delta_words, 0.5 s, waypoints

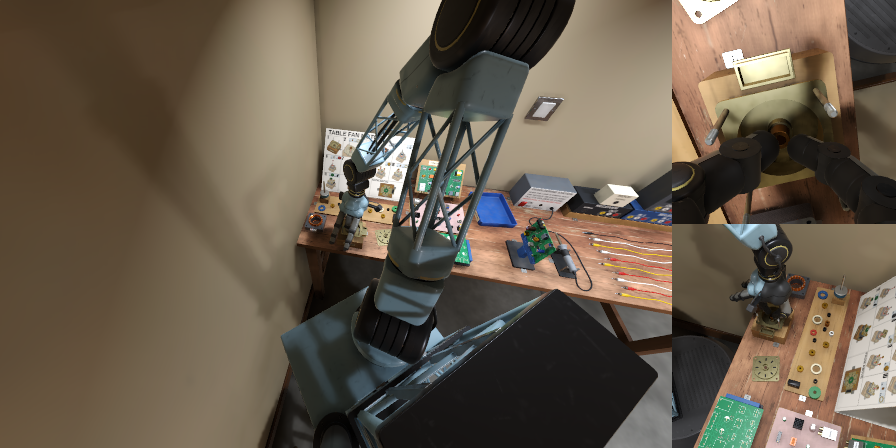R 68 746 563, -3 100 -5, -46 -6 -89, 5, tips 0 -16 176, 30 123 158, 0 13 178, -30 123 158. Base. Camera 836, 0 80 60, 100 0 0

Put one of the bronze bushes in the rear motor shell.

R down 1 close 5t500515495i500497503m500479493r500497503 B500500500
